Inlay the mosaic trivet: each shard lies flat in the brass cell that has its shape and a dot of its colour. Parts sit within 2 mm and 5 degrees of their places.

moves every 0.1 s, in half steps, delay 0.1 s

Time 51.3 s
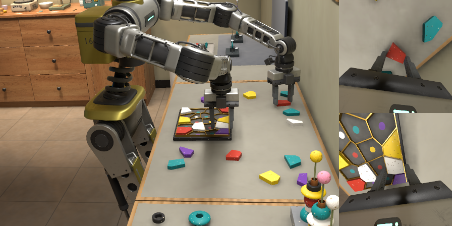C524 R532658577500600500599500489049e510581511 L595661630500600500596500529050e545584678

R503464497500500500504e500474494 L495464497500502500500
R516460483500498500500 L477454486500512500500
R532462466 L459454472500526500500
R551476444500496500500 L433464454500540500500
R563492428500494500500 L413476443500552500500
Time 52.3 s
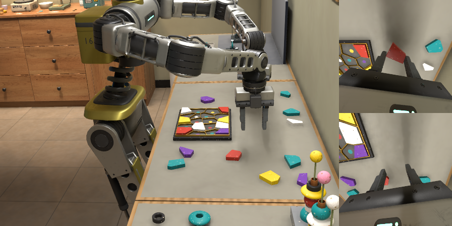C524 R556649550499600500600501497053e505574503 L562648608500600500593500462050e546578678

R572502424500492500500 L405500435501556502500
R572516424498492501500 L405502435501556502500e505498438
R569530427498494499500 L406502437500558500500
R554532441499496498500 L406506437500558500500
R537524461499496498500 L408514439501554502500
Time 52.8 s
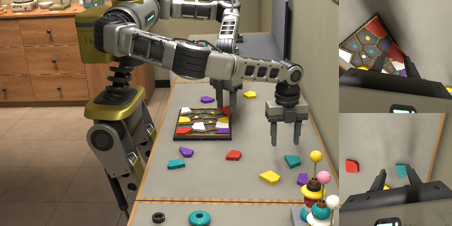C524 R575653529499600500600501503053e508577508 L535649591501600500559500419050e547578662

R519514480 L426520452499542502500
L452522468498528501500
L477514484498514501500
L494504493500504500500
hold
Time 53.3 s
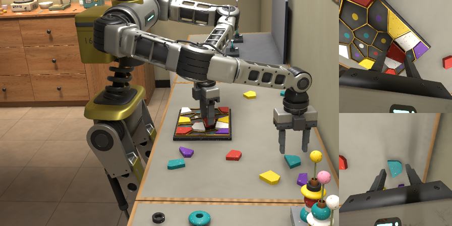C524 R579655525500600500600500505053e511580512 L521653581500600500533500406050e545582647

hold
R499514498 L501506502500502500500
R499528498500498500500 L502512501
R500528500 L502514499
R502520499 L500510500
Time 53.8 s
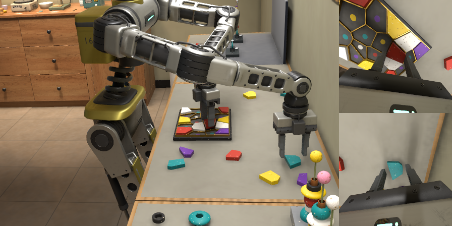C524 R579659525500600500600500506053e511581512 L521655581500600500532500405050e545582647

R500512500 L498506501
R500506500500500500476 L500504500500500500510
L500502500500500500507
hold
hold
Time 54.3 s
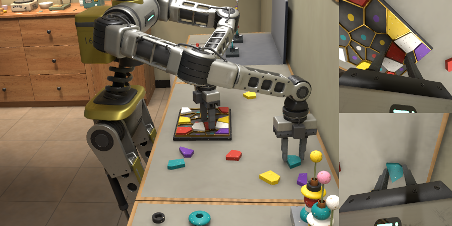C524 R579661525500600500600500506038e511583513 L521656581500600500532500405057e545583647

R500498500 L500496500
R500482500 L500482500
R500468500 L504466501500502500487
R500474500 L523464502501508498500
L549472505503516495500
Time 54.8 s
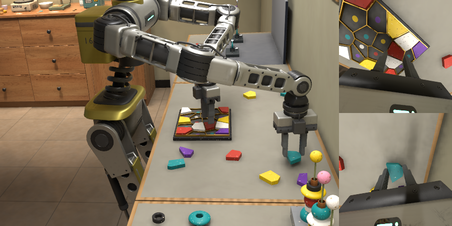C524 R579657525500600500600500506038e511581512 L522651581500600500531500405044e545581647

L581484506502528491500
L603494511501536489500
L613500510501540489500
L613500510501540489500
L613500510499540488500
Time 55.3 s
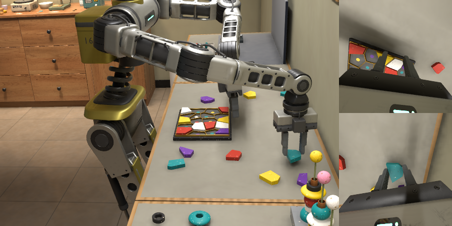C524 R579657525500600500600500506038e511581512 L547649583509600500501500400044e547576652

R499496502500502500500 L613498510499540488500
R487480520500512500500 L612498508499540488500
R472464539500522500500 L610502507497540488500
R453462563500534500500 L610514507495542489500
R440470583500546500500e485470477 L606526508495540489500
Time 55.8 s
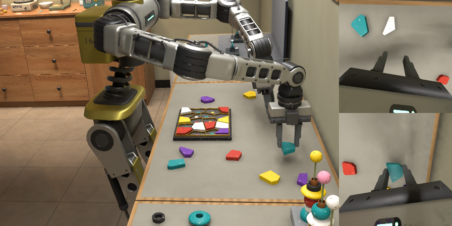C524 R574652531501600500600499493038e509578509 L578649585518598493464500407044e547575656

R436484591501550502500 L583530506495530491500
R434494591501550502500 L555524503496522493500
R434500591502552501500 L527514499
R435502593502552499500 L508504498
R435502593500552500500
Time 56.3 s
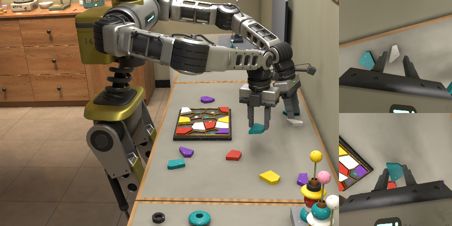C524 R557648556500600500586500449038e508574506 L595655586521597486445500416044e546581653

R434500591501550502500
R436500591502550501500
R436500591500552500500
R436500591500552500500
R436500591501552502500
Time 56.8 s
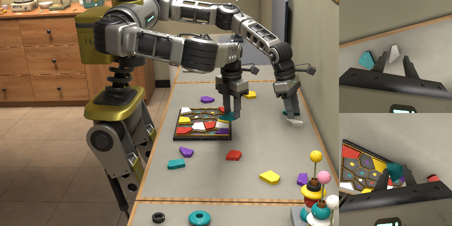C524 R539648582500600499553499415038e514576515 L595654586521597486445500416044e546581653

R436500591501552502500
R436502591502552499500
R434508591502552499500
R438516588500548500500e519524584
R451522570500538500500
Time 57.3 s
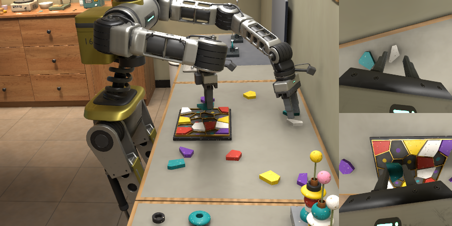C524 R521650607500600500507500400038e521582533 L595654586521597486445500416044e546581653

R467522547500528500500
R483514521502516501500
hold
R500500500500500500500
hold
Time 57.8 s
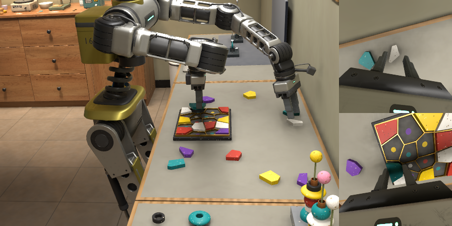C524 R515653616500600500489500401038e523587545 L595655586521597486445500416044e546581653

hold
R500502500 L502516499
R499506498 L502528499
R499512498 L501522498
R500514500 L502508499
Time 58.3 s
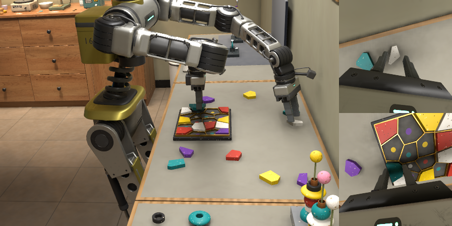C524 R515654615500600500490500401038e523587545 L595658586521597486445500416044e546583652

R500514500 L500508500
R498514501 L500514500
R500510500 L500512500
R500504500500500500510 L500506500500500500476
R500502500500500500507
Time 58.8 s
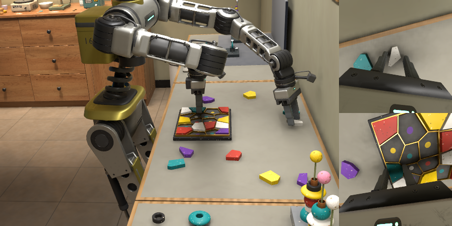C524 R515658616500600500490500401038e522589545 L595661586521597486445500416044e545585651

hold
hold
R502496499 L499498498
R500480500 L500482500
R499464496500498500520 L500466500
R494460479500490500500 L500474500
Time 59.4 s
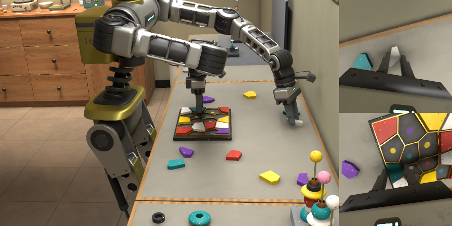C524 R515656616500600500490500401045e523588545 L595660586521597486445500416028e545584651

R489462455500478500500
R484478428500464500500 L500500500
R480494406500454500500 L496496501500498500500
R478500398500450500500 L479480506500488500500
R476500399498450501500 L455466511502476499500
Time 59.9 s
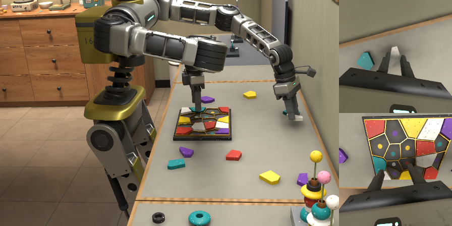C524 R512649600500600500516500401065e520581530 L594656586521597486446500416028e546582653

R476500399498450501500e452466403 L425464515500460500500
R476500399500450500500 L402470519500448500500
R478500398500450500500 L394484522500442500500
R478500398498450501500 L392496522501442502500
R484500399498450501500 L392502522501442502500
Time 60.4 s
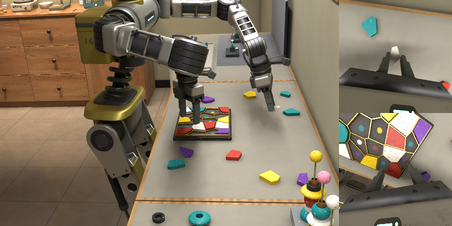C524 R505649572500600501560500420065e504573503 L573648591526596495482500402028e548574662

R488500397498450501500e392470425 L392502522501442502500
R489500395498448501500 L389502521501442502500
R485504394500448500500e358498444 L390500523501442502500
R471516398500448500500e348518462 L389500521500442500500
R461528405498450501500e357520478 L389502521502442499500
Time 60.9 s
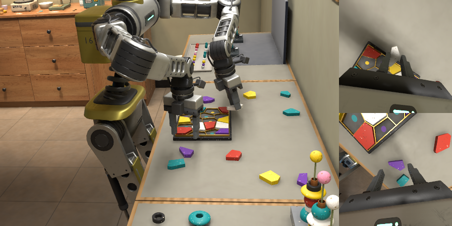C524 R501649544500600501590500456065e471568483 L544648597524597509536499407028e548576660

R468530424498462501500e396514494 L389510521501440502500
R483524447498474501500 L395518519501442502500
R495512474498484499500 L417524515500456500500
R498504492 L443524510500470500500
L471514506501484502500
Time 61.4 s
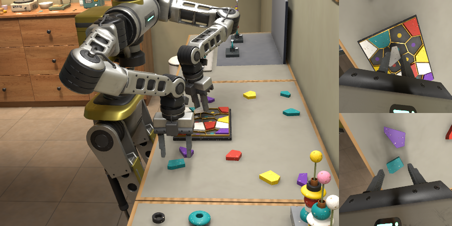C524 R494655526500600500599500487065e446571481 L516652603517596520577500436028e545586651

R502500499
hold
L500500500
R500502500
R500514500 L500502500
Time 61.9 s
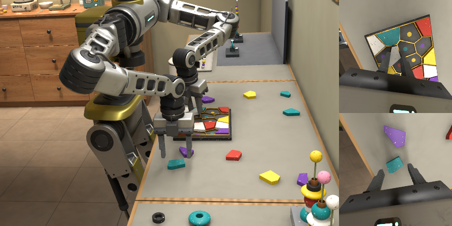C524 R494655526500600500599500487065e446571481 L512653603515597521581500441028e544588650

R500522500 L502506499
R500516500 L502510501
R500508500 L501512502
R500508500 L500512500
R500514500 L501512498
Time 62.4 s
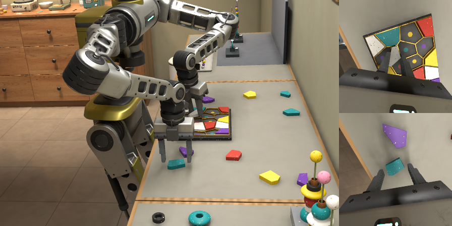C524 R494659526500600500599500487065e448572480 L512656604515597521581500441028e544589650

R500512500 L502508499
R500506500500500500476 L500504500500500500510
Re499504502 L500502500500500500507
hold
hold
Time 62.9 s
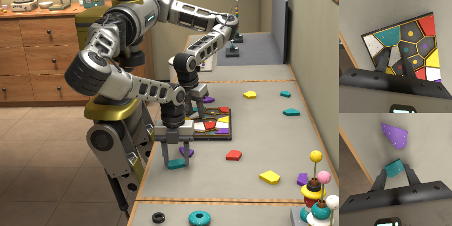C524 R494661526500600500599500487049e449572480 L512657603515597521581500441035e544590650

R500498500 L498498501
R500482500 L498482501
R501466502500496500500 L501466502500498500528
R502462516500478500500 L502464514498482501500
R507466533500452500500 L504472528496460501500
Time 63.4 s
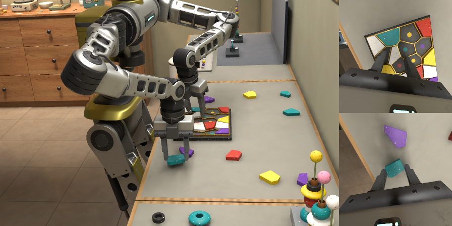C524 R494656527500600500599500490049e447572481 L512652604514597521582500443062e544588650

R520466550501424502500 L506480544494436502500
R532466564501402502500 L507488556490418503500
R531478572500394500500 L509494560490412503500
R524492578500392500500 L509498560492412500500
R513500584500392500500e617498533 L510502557491410498500
